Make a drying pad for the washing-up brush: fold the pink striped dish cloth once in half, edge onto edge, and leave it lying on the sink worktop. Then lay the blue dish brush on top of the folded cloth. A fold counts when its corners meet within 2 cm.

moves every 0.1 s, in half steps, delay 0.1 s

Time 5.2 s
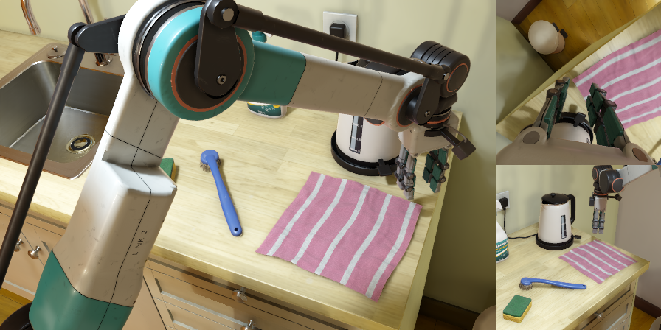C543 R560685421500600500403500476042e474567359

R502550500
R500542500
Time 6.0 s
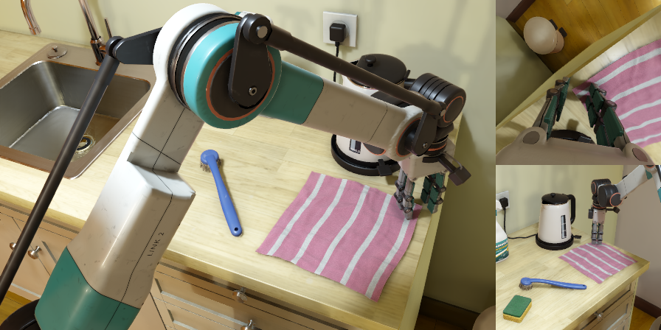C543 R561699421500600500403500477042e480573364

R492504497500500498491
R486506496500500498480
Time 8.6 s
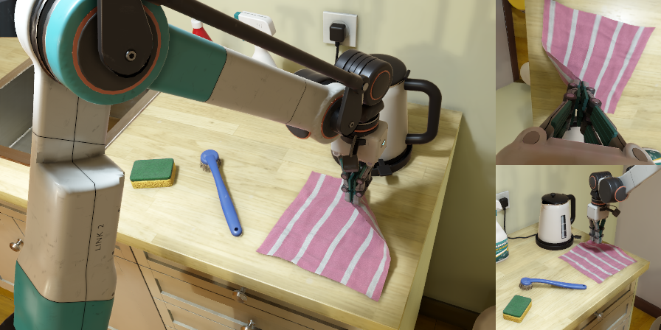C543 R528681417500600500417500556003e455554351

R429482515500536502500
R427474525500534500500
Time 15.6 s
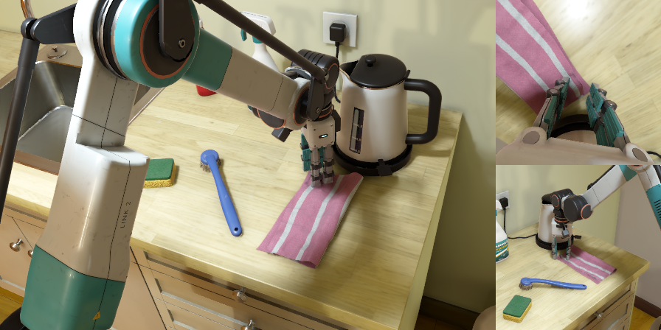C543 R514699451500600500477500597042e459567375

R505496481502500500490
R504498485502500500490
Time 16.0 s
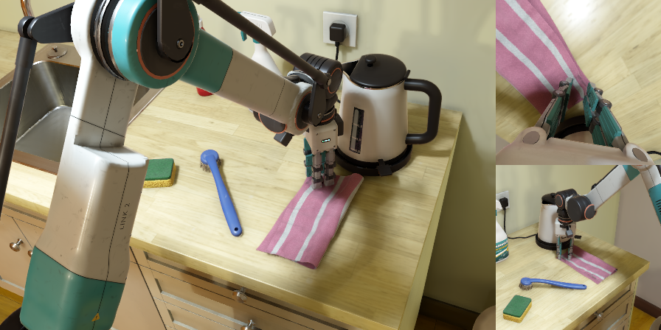C543 R515699447500600501477499597026e459566373

R502500488500500500490
R501500492500500500490
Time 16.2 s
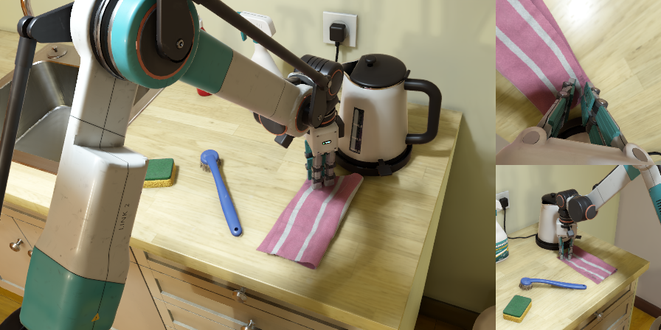C543 R515699446500600500477500597017e459565372

R501500496500500500493
R500500498500500500495
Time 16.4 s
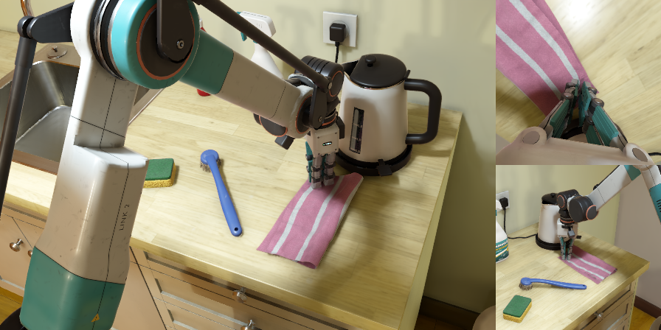C543 R515699445500600500477500597007e460565372

hold
hold
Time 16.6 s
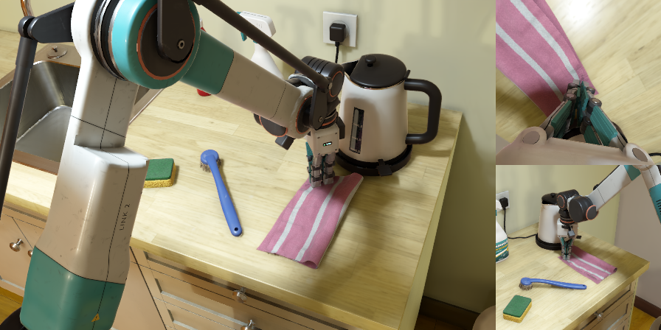C543 R515699445500600500477500597003e460566372

R497482493
R494464489500498500500
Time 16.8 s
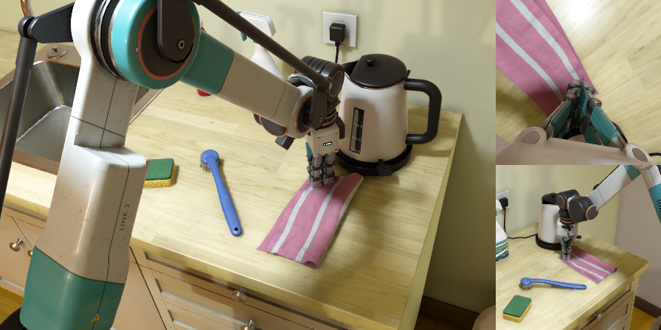C543 R515699445500600500477500597003e460566372

R488446484500496500500
R483436481500494500500
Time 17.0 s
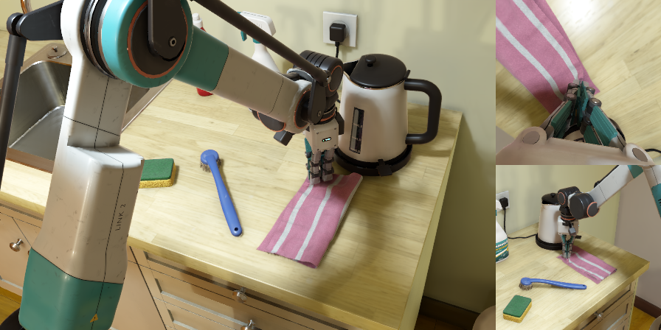C543 R515694444500600500476500597003e458563370

R473434476500492500500
R466436472500490500500
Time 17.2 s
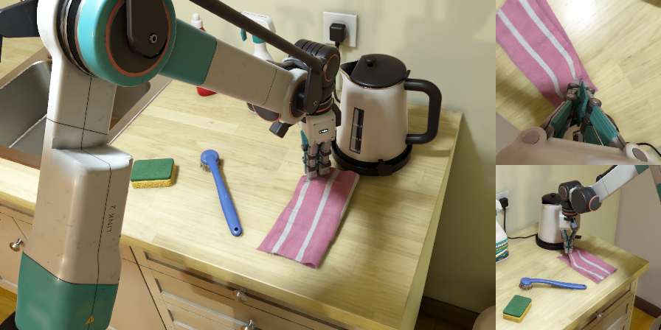C543 R512687442500600500474500597003e455560366

R460442469500484500500
R457450467500480500500
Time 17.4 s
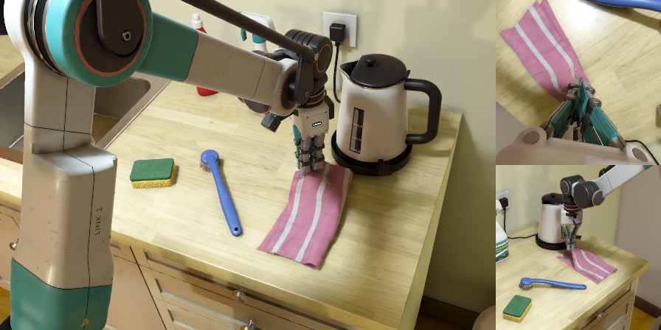C543 R508680439500600500470500595003e450556361

R462460472500482500500
R471470477500484500500
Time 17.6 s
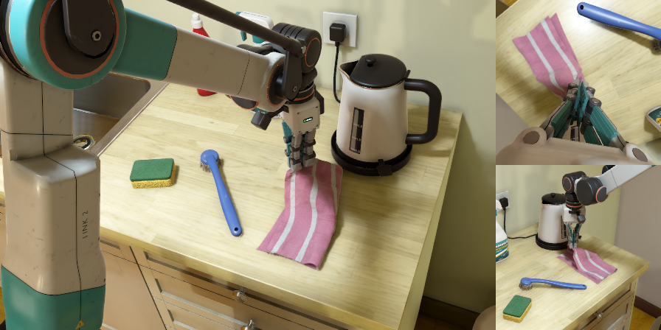C543 R503675436500600500462500593003e445552355

R486484488
hold
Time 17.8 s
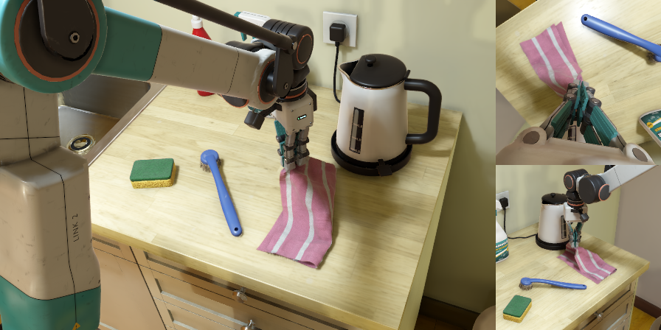C543 R501673434500600500458500591003e442550352

R500500498
hold
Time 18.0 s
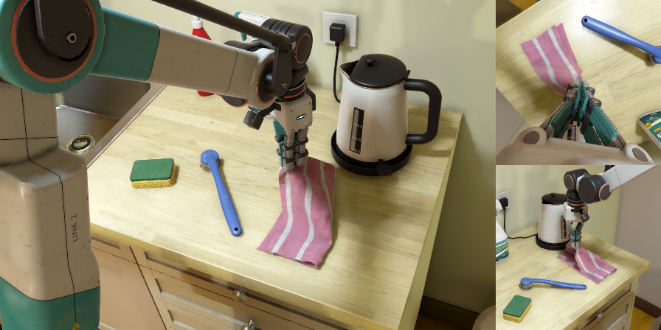C543 R501673434500600500457500590003e442550351

hold
hold
R506504513500506500500
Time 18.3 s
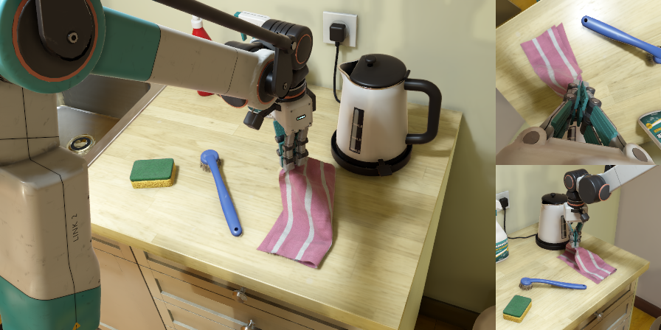C543 R501673434500600500457500591003e442550351

R514514528500512500500
R522524542500516500500
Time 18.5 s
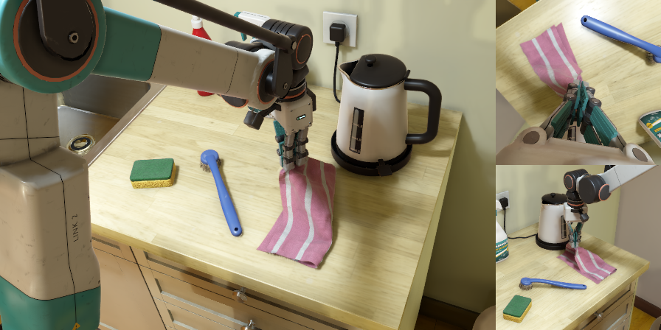C543 R501673435500600500459500591003e443550352

R523530546502518500500
R521536544502520500500
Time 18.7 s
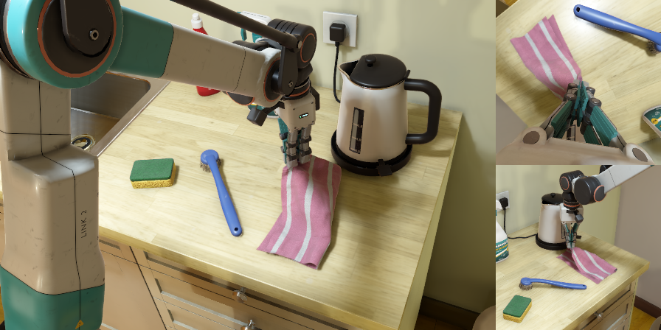C543 R503675438500600500463500593003e446553357

R519542535500520500500
R514542527500516500500
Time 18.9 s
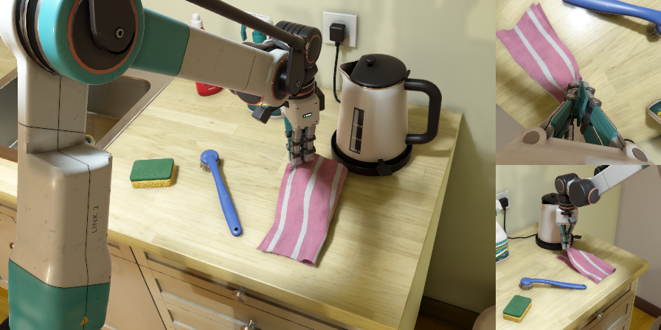C543 R506681445500600500472500596003e449556362

R509538518502514500500
R506530511502510500500
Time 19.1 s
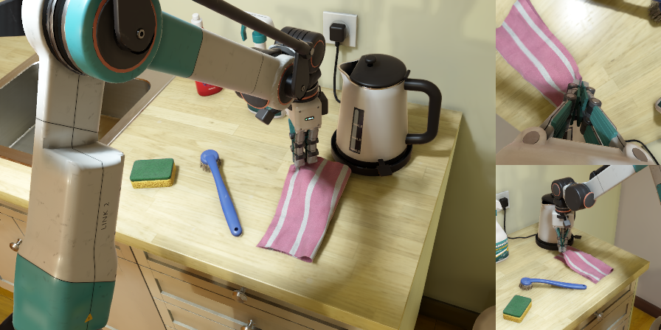C543 R507685448500600500477500597003e452559367

R505524507500506500500
R502512502500504500500
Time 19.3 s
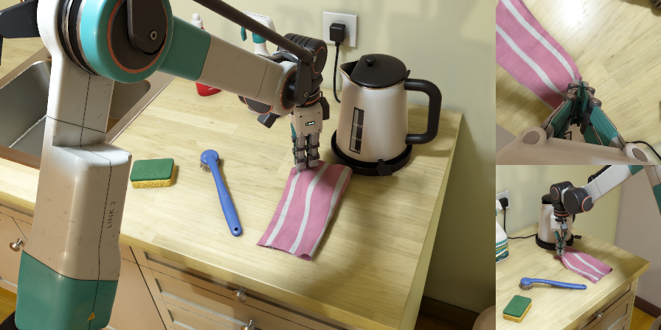C543 R508690450500600500482500598003e454561370

hold
hold
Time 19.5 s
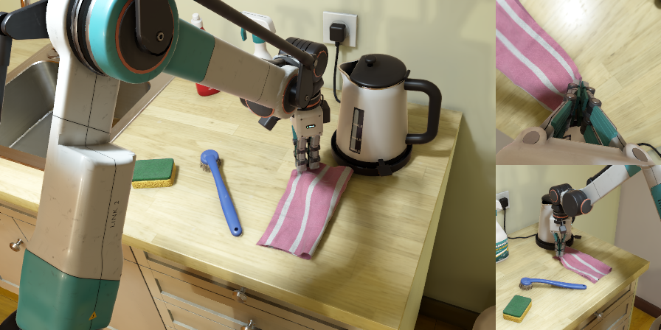C543 R509692451500600500484500599003e455563371

hold
hold
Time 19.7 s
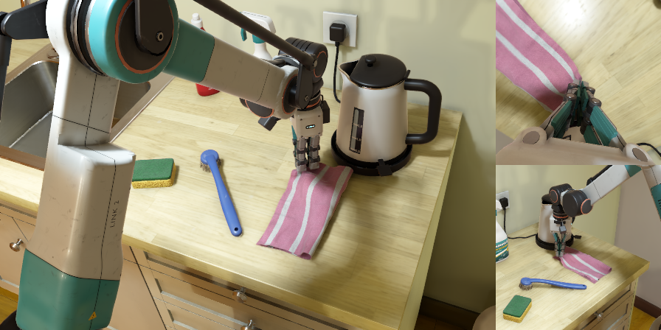C543 R509692450500600500484500599003e455562371

R500498498500500500537
hold
hold
